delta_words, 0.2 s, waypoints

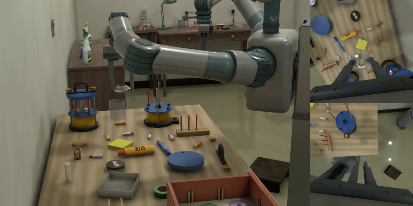R 215 420 2037, 0 100 0, 8 0 100, 17. L -141 453 1695, 0 100 0, -100 0 8, 65. Base. Camera 688, -1 30 96, 100 3 0

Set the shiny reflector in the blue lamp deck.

R right 1 tipaway 0 L right 46 away 72 tipaway 0 close 6 B500500500
